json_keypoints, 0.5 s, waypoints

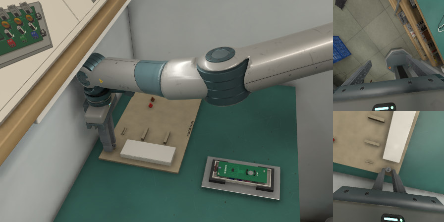R 495 -822 31, -1 0 -100, 85 53 -1, 25. L 414 155 324, 0 0 -100, 0 -100 0, 128. Base. Camera 921 -188 785, -55 -52 -65, -65 76 -5
{"right": {"points": [495.4, -822.1, 150.5, 475.4, -833.9, 30.7, 513.7, -810.2, 30.4]}, "left": {"points": [413.9, 155.0, 443.8, 413.6, 80.9, 323.9, 413.6, 228.9, 323.8]}, "base": [0.0, 0.0, 0.000]}

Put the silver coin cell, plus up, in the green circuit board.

{"right": {"points": [494.5, -822.9, 146.1, 478.6, -832.1, 26.3, 508.4, -813.7, 26.0]}, "left": {"points": [413.7, 155.4, 443.8, 413.6, 81.1, 323.9, 413.6, 229.1, 323.7]}}
